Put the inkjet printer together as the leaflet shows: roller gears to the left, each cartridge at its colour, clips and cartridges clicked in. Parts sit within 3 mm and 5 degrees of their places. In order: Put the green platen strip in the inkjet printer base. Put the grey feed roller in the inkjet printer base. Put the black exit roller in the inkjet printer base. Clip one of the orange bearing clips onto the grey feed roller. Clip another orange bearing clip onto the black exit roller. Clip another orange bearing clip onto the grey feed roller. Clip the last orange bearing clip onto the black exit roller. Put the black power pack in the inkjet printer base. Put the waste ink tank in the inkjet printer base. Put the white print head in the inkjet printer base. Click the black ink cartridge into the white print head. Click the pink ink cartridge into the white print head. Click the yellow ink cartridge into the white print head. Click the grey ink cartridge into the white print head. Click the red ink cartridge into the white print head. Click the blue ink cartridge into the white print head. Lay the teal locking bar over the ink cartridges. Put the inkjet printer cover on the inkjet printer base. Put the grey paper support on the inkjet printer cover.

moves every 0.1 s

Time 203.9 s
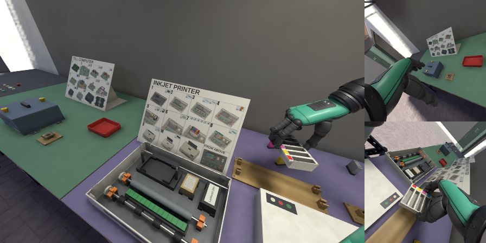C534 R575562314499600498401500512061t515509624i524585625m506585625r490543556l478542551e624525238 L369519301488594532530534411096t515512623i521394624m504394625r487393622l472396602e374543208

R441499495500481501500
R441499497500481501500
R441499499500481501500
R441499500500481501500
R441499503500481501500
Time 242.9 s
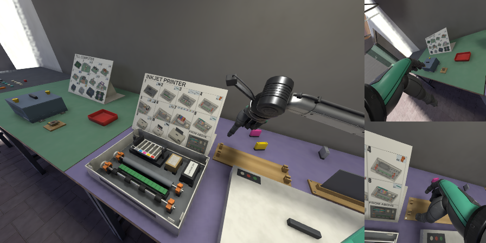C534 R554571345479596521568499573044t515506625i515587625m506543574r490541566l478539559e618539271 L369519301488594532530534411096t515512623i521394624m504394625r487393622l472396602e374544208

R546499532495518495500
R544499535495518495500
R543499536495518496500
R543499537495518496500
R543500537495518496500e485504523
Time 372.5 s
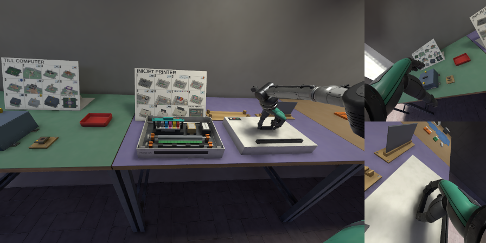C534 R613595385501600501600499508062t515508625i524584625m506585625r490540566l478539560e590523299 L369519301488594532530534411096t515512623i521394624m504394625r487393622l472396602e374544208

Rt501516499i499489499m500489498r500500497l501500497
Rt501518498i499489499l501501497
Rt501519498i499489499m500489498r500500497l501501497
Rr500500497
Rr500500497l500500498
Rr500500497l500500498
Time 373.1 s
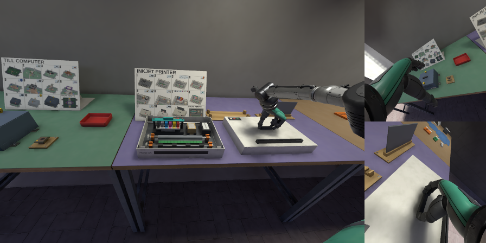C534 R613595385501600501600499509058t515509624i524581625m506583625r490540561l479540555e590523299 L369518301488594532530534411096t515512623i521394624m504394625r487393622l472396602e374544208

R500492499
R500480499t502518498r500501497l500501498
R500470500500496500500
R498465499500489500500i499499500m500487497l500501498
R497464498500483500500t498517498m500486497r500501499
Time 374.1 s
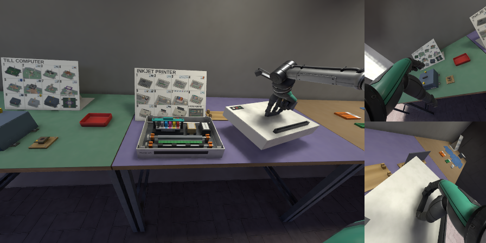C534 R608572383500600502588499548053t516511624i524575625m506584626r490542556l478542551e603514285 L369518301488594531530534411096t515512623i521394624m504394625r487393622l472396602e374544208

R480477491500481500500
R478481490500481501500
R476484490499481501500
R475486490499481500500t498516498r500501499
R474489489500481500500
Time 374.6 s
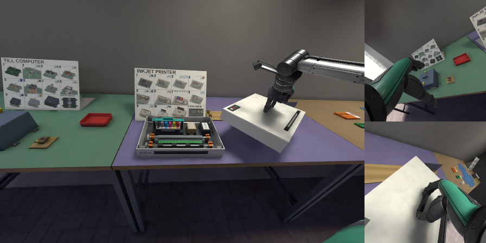C534 R598564379499600501568500573053t516511624i524575625m506584626r490542556l478542551e610516278 L369518301488594531530534411096t515512623i521394624m504394625r487393622l472396602e374544208

R473491488500481500500
R473493488500481501500
R473495489500481501500
R473496489500481501500
R473496489500480500500
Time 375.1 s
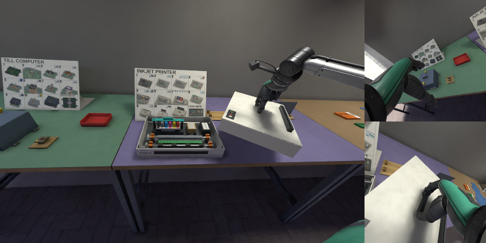C534 R583562373499600501537500593053t515511624i524575625m506584626r490543556l478542551e614522273 L369518301488594531530534411096t515512623i521394624m504394625r487393622l472396602e374544208

R473497490500480500500
R472497490500481500500
R472497491500481500500
R472496492500481501500
R472497493500481501500
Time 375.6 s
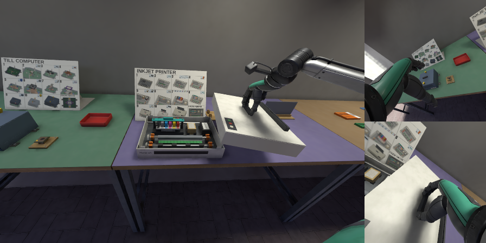C534 R569562368498600500502500600053t515511624i524575625m506584626r490543556l478542551e616525272 L369518301488594531530534411096t515512623i521394624m504394625r487393622l472396602e374544208

R472497493500481500500
R471497494500481500500
R471496495500481500500
R471496497500481500500
R471496498500481501500
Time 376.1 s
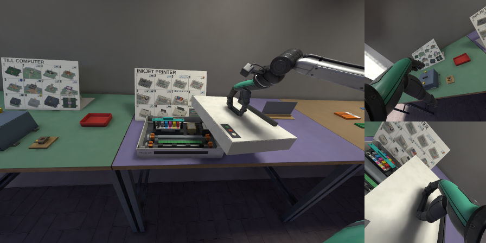C534 R554562365499600500468500595053t515511624i524575625m506584626r490543556l478542551e613520274 L369518301488594531530534411096t515512623i521394624m504394625r487393622l472396602e374544208

R472497499500481501500
R472497499500481501500
R472497500500481500500
R471496501500481500500
R471496502501481500500
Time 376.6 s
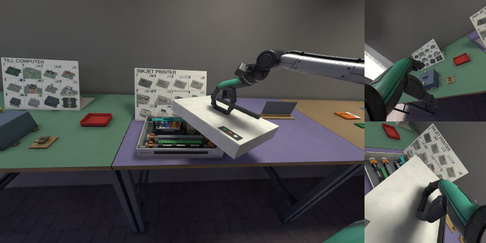C534 R539562365499600498438501578053t515511624i524575625m506585626r490543556l478542551e607514281 L369518301488594531530534411096t515512623i521394624m504394625r487393622l472396602e374544208

R471496503501481501500
R472497504500481501500
R472497505500481500500
R472497505500481500500
R472497505500481500500
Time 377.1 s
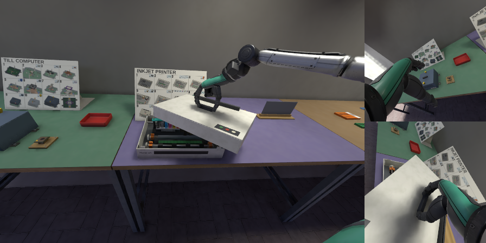C534 R524562368499600498415500552053t515511624i524575625m506585626r490543556l478542551e596511290 L369518301488594531530534411096t515512623i521394624m504394625r487393622l472396602e374544208

R472498505500481500500
R472498505501481501500t498516499
R472499505501481501500
R472500505501481500500
R472501505500481500500
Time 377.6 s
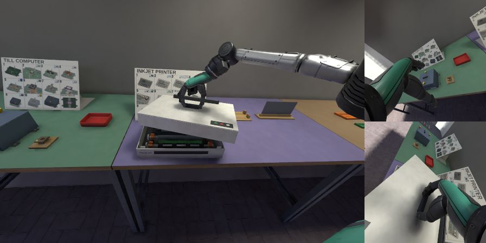C534 R509562371499600498402500520054t514511625i524575625m506584626r490543556l478542551e581514301 L369518301488594531530534411096t515512623i521394624m504394625r487393622l472396602e374544208

R473504505500481500500
R478507504500484500500
R486510502500489500500
R495508500501494500500
R499503499t501517498
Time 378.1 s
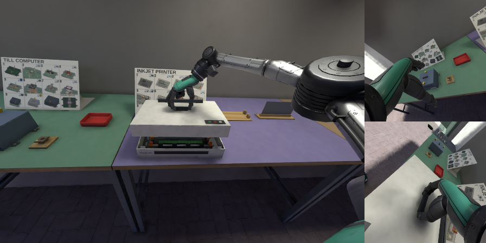C534 R500568372500600497400500495054t513511625i524575625m506585626r490543556l478542551e568519307 L369519301488594531530534411096t515512623i521394624m504394625r487393622l472396602e375544208

hold
hold
hold
hold
hold
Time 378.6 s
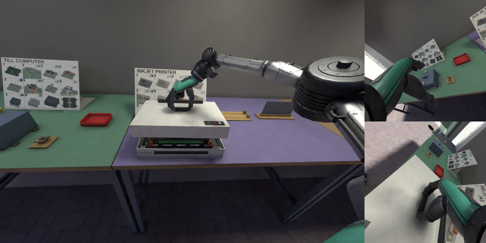C534 R500568372500600498400500495054t514511625i524575625m506585626r490543556l478542551e568519307 L369519301488594531530534411096t515512623i521394624m504394625r487393622l472396602e374544208

hold
R500496499
hold
R500496499
hold
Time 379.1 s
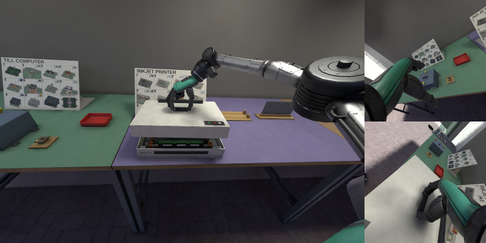C534 R500568372500600498400499495053t514511625i524575625m506585626r490543556l478542551e568519307 L369519301488594531530534411096t515512623i521394624m504394625r487393622l472396602e374544208

hold
R501498498501499501500
R502499498502498501500
R502500498502498501500
R501501498502498501500
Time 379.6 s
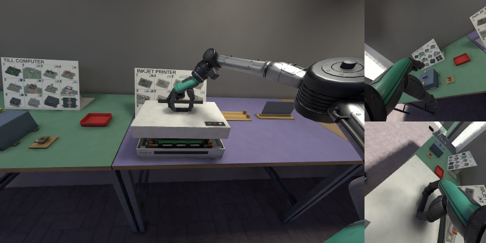C534 R500569372498600500400498493053t514511625i524575625m506585626r490543556l478542551e570519307 L369519301488594531530534411096t515512623i521394624m504394625r487393622l472396602e374544208

R501501498502499501500
R502500498502499501500
R502500498502499501500
R502500498502498501500
R502501498502498501500
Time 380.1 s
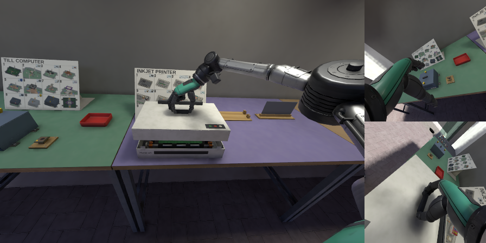C534 R501570372497600502400497491053t515511625i524575625m506585626r490543556l478542551e572520306 L369519301488594532530534411096t515512623i521394624m504394625r487393622l472396602e374544208

R502501498502499501500
R501504499502499501500
R500508499
R500511499
R500510499
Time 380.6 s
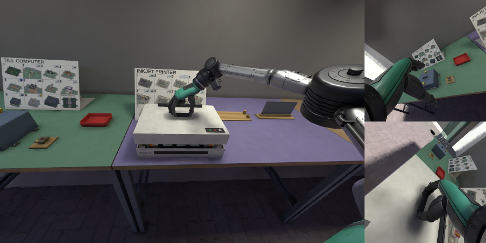C534 R501575371495600505401496489053t515511625i524575625m506585626r490543556l478542551e574522306 L369519301488594532530534411096t515512623i521394624m504394625r487393622l472396602e374544208

R500505499
hold
hold
hold
R501496500501500500500
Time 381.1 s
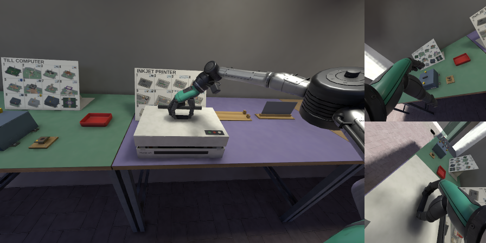C534 R501577371495600505401496489053t515511625i524575625m506585626r490543556l478542551e574522307 L369519301488594532530534411096t515512623i521394624m504394625r487393622l472396602e374544208

R501496500502500500500
R501496499502500500500
R500496499502500500500
R500497499
Rt501516498i499500500m501485496
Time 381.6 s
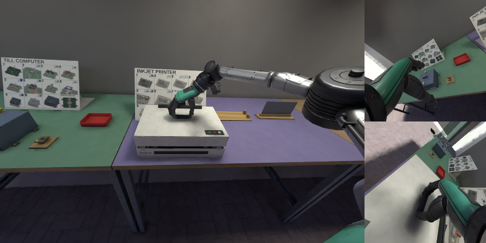C534 R501577372496600508401496489053t515511625i524575625m506585626r490543556l478542551e575522306 L369519301488594532530534411096t515512623i521394624m504394625r487393622l472396602e374544208

hold
hold
R501498499
R501500499
R500502499
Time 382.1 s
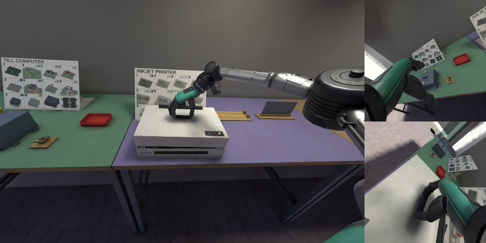C534 R502578372496600508401496489054t516511625i524575625m506584625r490543556l478542551e576522306 L369519301488594532530534411096t515512623i521394624m504394625r487393622l472396602e374544208

R500503499t498516498
R500503499
R500503500
R500501499
Rm500486497
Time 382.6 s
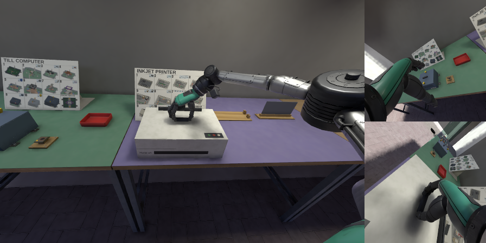C534 R502581372496600508401496489054t515511625i523575625m507585625r490543556l478542551e576523306 L369519301488594531530534411096t515512623i521394624m504394625r487393622l472396602e374544208

R500499499t500507500m500493499
Rt501500500i500501500m501500500
Rt500499500m500501500
Rt500499500i500502500m500502500
R500499500500501500500t500498500i500503500m500502500
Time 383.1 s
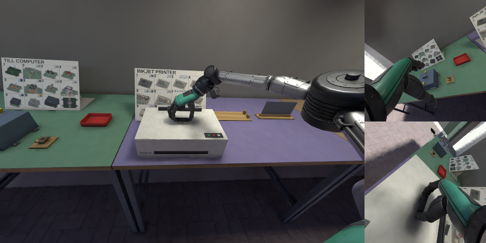C534 R501581372495600508401496489057t515509625i524575625m506587626r490543556l478542551e576523307 L369519301488594532530534411096t515512623i521394624m504394625r487393622l472396602e374544208

Rt500497500i500505500m500503500
Rt500494500i500514500m500505500r500499502l500499503
Rt500496500i500516500m500503500r500498506
Rt500498500i499514500m500500499r500499505l501498506
Ri500503500m500498500r500499503
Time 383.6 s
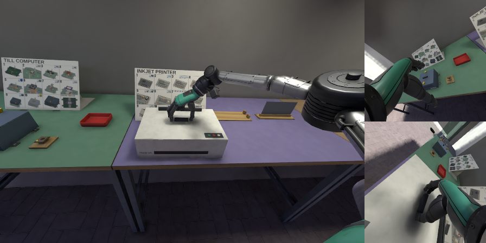C534 R502581372496600508401496490072t515504625i524592625m507591625r490541560l478540555e576523306 L369519301488594532530534411096t515512623i521394624m504394625r487393622l472396602e374544208

Ri500497500r500498503l500500503
Rr500498503l500500502
Rr500499503l500500502
hold
Rr500501502
R500492500
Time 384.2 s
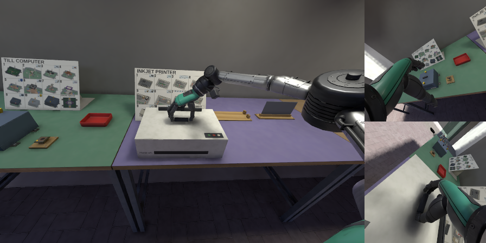C534 R502581372496600508401496490070t515504625i524589625m506589626r490540565l478539559e576523306 L369519301488594532530534411096t515512623i521394624m504394625r487393622l472396602e374544208

R500482500
R508475500500505500500
R519475500499512500500t500498500i500498501
R531479501499517501500t500504500i500493501m500494500
R537486501499519501500t500510500i500488500m500488500
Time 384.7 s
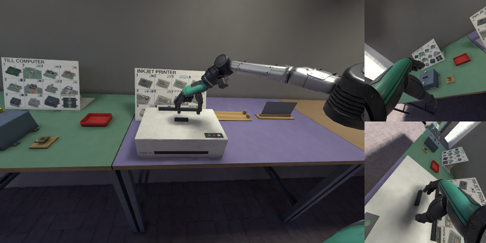C534 R510570372496600508400496507065t515505625i524585626m506586626r490540566l478539559e583519302 L369519301488594532530534411096t515512623i521394624m504394625r487393622l472396602e374544208

R540492501499520501500m500488500
R540494501499520501500t500509500i500490500m500488500
R540496501499519501500t500509500i500489500m500487500
R540497501499519501500t500509500i500490500m500494500
R540498501499519501500t500510500m500494500
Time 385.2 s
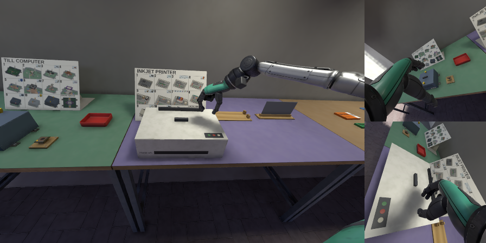C534 R531568373497600507409494542033t515520625i524568626m506569626r490540566l478539559e598518292 L369519301488594532530534411096t515512623i521394624m504394625r487393622l472396602e374544208

R540498502499519501500t500502499m500497499
R540499502499519501500t500507498i500495499m500494498r500500499l501500499
R540499501499519501500t500504500i500499500m500499500r500500501l501500500
R540499501499519501500t500507499i500497499m500498499r500500499
R540499501499519501500t500499501i500502501m500502501r500500501
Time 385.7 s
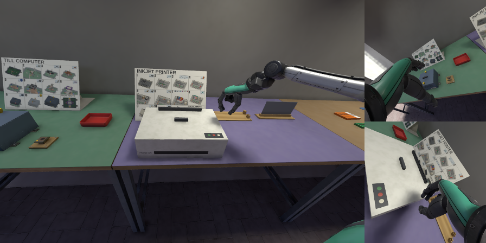C534 R552568374497600507429493570021t515529624i524564625m506564625r490540566l479539559e609523281 L369518301488594532530534411096t515512623i521394624m504394625r487393622l472396602e374544208

R540499502500519501500t500499500i500502500
R540499501500520501500
R540499501499520501500
R540499501499519501500
R540499502500519500500
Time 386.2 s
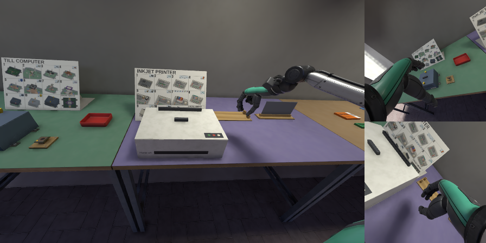C534 R573568375497600507458492590025t515527624i524567625m506566625r490540566l479539559e616532273 L369518301488594532530534411096t515512623i521394624m504394625r487393622l472396602e374544208

R540499502500519500500
R540499501500519501500
R541499501500519501500
R535498501500517500500
R526498501500513500500
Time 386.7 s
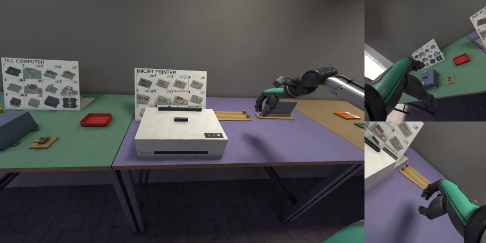C534 R592568376497600508489492599025t515527624i524567625m506566625r490540566l479539559e619540268 L369518301488594532530534411096t515512623i521394624m504394625r487393622l472396602e374544208

R515498501500508500500
R506499500
hold
hold
R500499500
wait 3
R500499500
hold
hold
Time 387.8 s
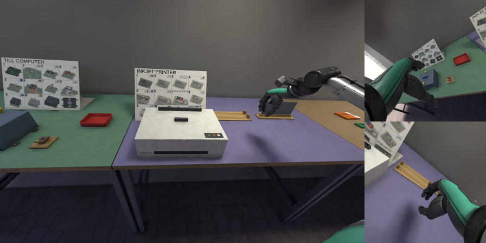C534 R595568376498600508494492599025t515527624i524567625m506566625r490540566l479539559e619541268 L369518301488594532530534411096t515512623i521394624m504394625r487393622l472396602e374544208

R500499500
B502495500
B506486500
B511475500
B514466500
B518458500
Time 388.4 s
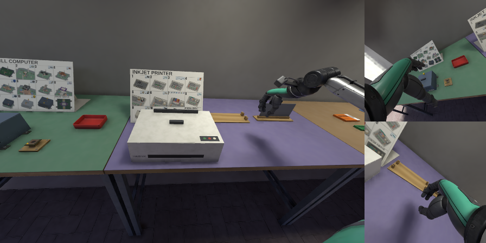C534 R595568376498600508494491599025t515527624i524567625m506566625r490540566l479539559e620541268 L369519301488594532531534411096t515512623i521394624m504394625r487393622l472396602e375544208

B521451500
B524445500
B525440500
B527437500
B528434500
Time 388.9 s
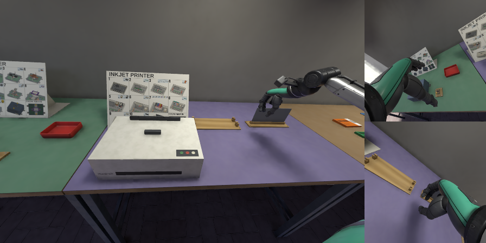C534 R595568376498600508494492599025t515527624i524567625m506566625r490540566l479539559e620541268 L369519301488594532530534411096t515512623i521394624m504394625r487393622l472396602e374544208

B528434500
B527436500
B526439500
B524443500
B521450500
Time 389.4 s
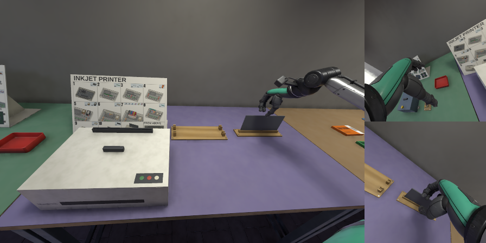C534 R595568376498600508494492599025t515527624i524567625m506566625r490540566l479539559e619541268 L369518301488594531530534411096t515512623i521394624m504394625r487393622l472396602e374544208

B518457500
B515465500
B511474500
B507484500
hold
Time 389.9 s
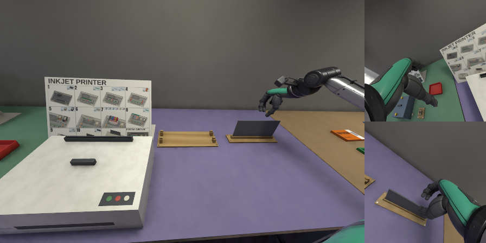C534 R595569376498600508494492599025t515527624i524567625m506566625r490540566l479539559e619541267 L369518301488594531530534411096t515512623i521394624m504394625r487393622l472396602e374544208

hold
R498497498
hold
hold
hold
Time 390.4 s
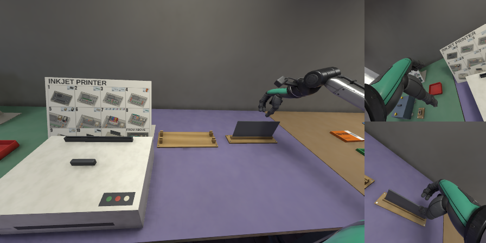C534 R595568376498600508494492599025t515527624i524567625m506566625r490540566l479539559e619541268 L369518301488594532530534411096t515512623i521394624m504394625r487393622l472396602e374544208

hold
hold
R499514501
R499527504500499500500
R500523503
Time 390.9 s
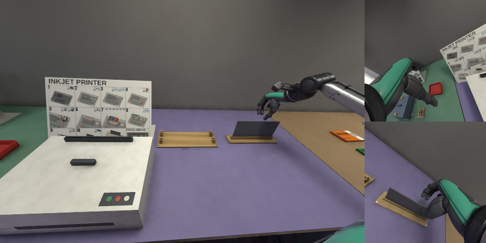C534 R595572376498600508494492599025t515527624i524567625m506566625r490540566l479539559e620542268 L369519301488594532530534411096t515512623i521394624m504394625r487393622l472396602e374544208

hold
hold
hold
R500499500
hold
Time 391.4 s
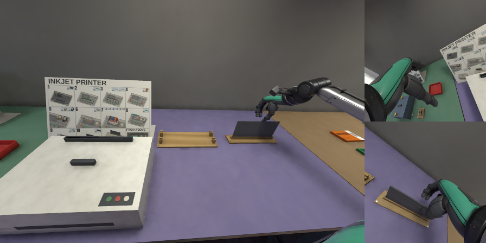C534 R595576377498600508493492599025t515527624i524567625m506566625r490540566l479539559e619542268 L369518301488594532530534411096t515512623i521394624m504394625r487393622l472396602e374544208

hold
hold
Re498507500
hold
Re498512501
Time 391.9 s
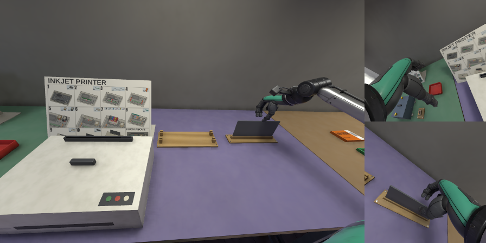C534 R595576377498600508493492599025t515527624i524567625m506566625r490540566l479539559e619543268 L369518300488594532530534411096t515512623i521394624m504394625r487393622l472396602e374544208

Re497517503
R499499500e496521503
R499500500e494524505
Re491528507
R499499500e488531509
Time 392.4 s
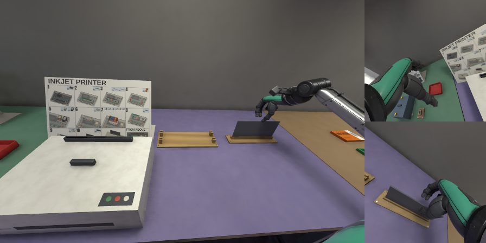C534 R595576377498600508493491599025t515527624i524567625m506566625r490540566l479539559e617554270 L369518301488594532530534411096t515512623i521394624m504394625r487393622l472396602e374544208

Re489526507
hold
hold
hold
R501511501500500501500
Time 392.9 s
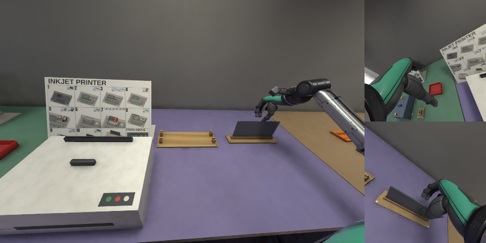C534 R595576377498600508493491599025t515527624i524567625m506566625r490540566l479539559e614561272 L369518301488594532530534411096t515512623i521394624m504394625r487393622l472396602e374544208

R502522501
R502522501
R501511500
hold
R500500500
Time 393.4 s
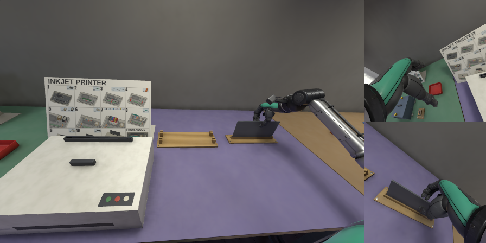C534 R595584377497600508493491599025t515527624i524567625m506566625r490540566l479539559e613565271 L369518301488594532530534411096t515512623i521394624m504394625r487393622l472396602e374544208

R500499500
Rt500505500i500496500m500495500
hold
Ri500496500m500495500
Rt500504500i500496500m500494500
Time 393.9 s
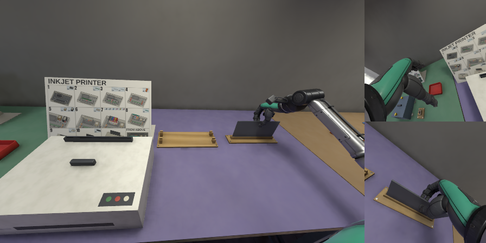C534 R595584377497600508493491599015t515531624i524562625m506561625r490540566l479539559e613565271 L369518301488594532530534411096t515512623i521394624m504394625r487393622l472396602e374544208

Rt500503500i500496500m500495500
Rt500503500i500496500m500494500
Rt500504500i500495500m500494500
Ri500495500m500494500
Rt499504500i500495500
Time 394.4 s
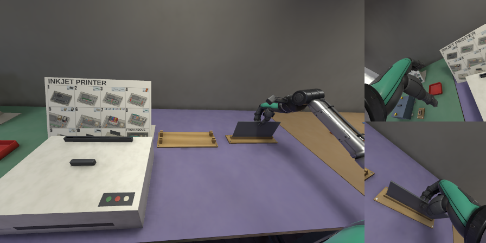C534 R595584377497600508493491599004t515536624i524556625m507553626r490540566l479539559e613565271 L369518301488594532530534411096t515512623i521394624m504394625r487393622l472396602e374544208

Rt500499500i500495500m500499499
Rt500501500i500499500m500498499
Rt501507498i499498499m499495498r500500499
Rt501514496i499496498m499493497r500500497l500500497
Rt501517494i498495497m499491495
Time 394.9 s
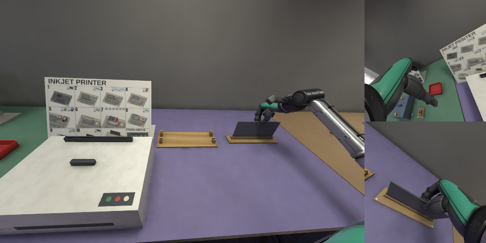C534 R595584377497600508493491599000t515537624i523552625m506552626r490540564l479540558e613565271 L369519301488594532530534411096t515512623i521394624m504394625r487393622l472396602e374544208

Rt501515494r500500497
Rt501515494i499494497m499490495r500500497l501500498
Ri499494498l501501498
Rr500500497l501501498
Rr500500497l500500498
R500492500
R500482500r500501497l500500498
